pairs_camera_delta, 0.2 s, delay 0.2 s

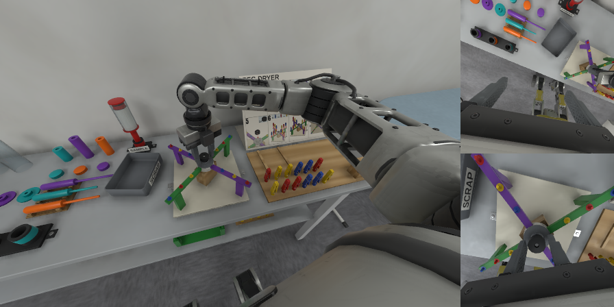R -83 8 490, 0 71 70, 78 -44 45, 41. L -372 -98 168, 0 71 71, 91 -29 29, 110. Base. Head -24 45. Camera 474, 0 -71 -71

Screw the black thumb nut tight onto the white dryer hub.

R: position x=+0 y=+0 z=+0 rotation rx=+0.0 ry=-10.5 rz=-10.5 grip=-40 | L: position x=+0 y=+0 z=+0 | base forward=+0 left=+0 turn_left=+0.0
